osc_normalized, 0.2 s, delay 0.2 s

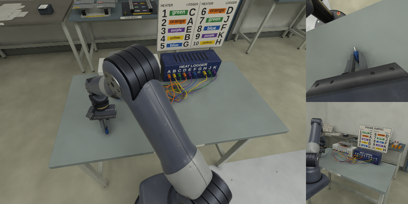R 400 316 17, -35 1 -94, 3 100 0, 14. Base. Head -9 50. Camera 17 162 648, 63 -11 -77, -15 -99 1

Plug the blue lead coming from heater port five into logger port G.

[0.005, -0.023, 0.138, 0.005, -0.005, -0.146, 0.99, 0.000, 0.000, 0.000, 0.000, 0.000]
